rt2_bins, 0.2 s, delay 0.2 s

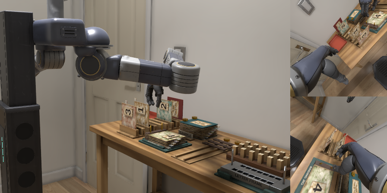R 453 -60 162, 1 -3 -100, 6 100 -3, 35, tips 15 21 124, 23 72 125, 6 72 125, -10 40 66, -21 39 59. L 307 276 259, -12 0 -99, -96 24 12, 96, tips 15 12 123, 21 -106 124, 4 -106 125, -13 -107 122, -28 -104 102. Base. Camera -396 -1170 443, 57 80 -18, 81 -58 2

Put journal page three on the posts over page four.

0 121 142 128 128 127 86 161 128 128 128 128 128 128 128 128 128 128 128 128 128 128 128 128 128 128 128 128 128 0 128 128 128 128 128 128 128 128 128 128 128 128 128 128 128 128 128 128
